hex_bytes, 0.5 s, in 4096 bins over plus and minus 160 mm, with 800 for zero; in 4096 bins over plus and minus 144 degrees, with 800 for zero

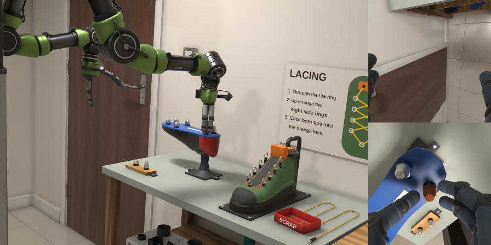R 99 317 1580, -1 100 -1, 4 -1 -100, 23, tips 0 -21 145, 12 19 146, -12 19 146. L -306 250 1818, 43 85 31, -68 53 -50, 126, tips 0 75 145, 12 -74 147, -12 -74 147. Base. Camera 1287, 1 19 98, 100 -6 0

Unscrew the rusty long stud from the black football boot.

8077F78008027FA97BD20800800800800800800800800800800800800800800800000800800800800800800800800800800800800
